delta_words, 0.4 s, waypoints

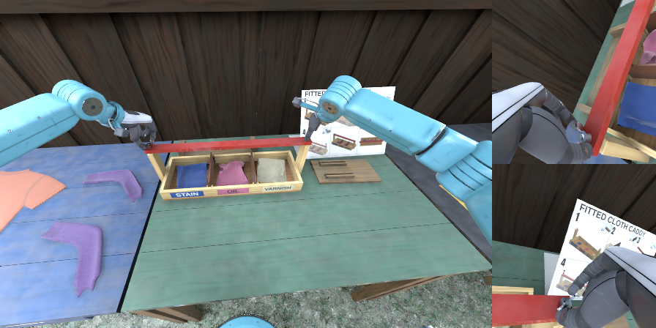R 220 367 513, -16 98 10, 48 -1 88, 13, tips 14 27 124, 15 65 125, 6 44 75. L -330 368 467, -14 99 5, -36 0 -93, 12, tips 16 -27 124, 15 -66 125, 6 -43 74. Base. Head -5 45. Camera 1374, 0 71 70, 100 0 0

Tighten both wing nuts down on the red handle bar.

R left 2 near 2 tipaway 7 cw 46 tipleft 6 close 2t502502500i500500501m500500500 L left 1 tipaway 7 cw 45 tipleft 8 close 1t497500500i500501500m500500500 B500500500
